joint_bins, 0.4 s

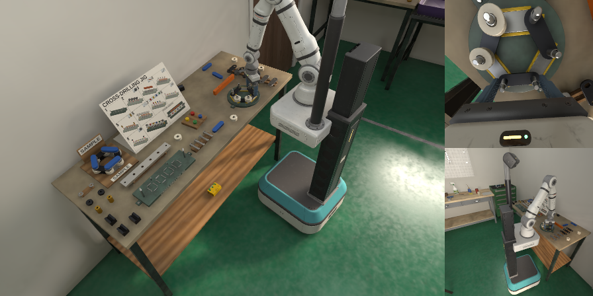R joints -11 27 139 0 14 -56, 395 65 37, 0 0 -100, 93 -38 0, 87. Torso joints 540. Base. Camera -546 1135 1136, 51 -43 -75, -71 -70 -8

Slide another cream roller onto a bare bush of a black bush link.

145 113 104 129 167 113 129 128 128 128 128
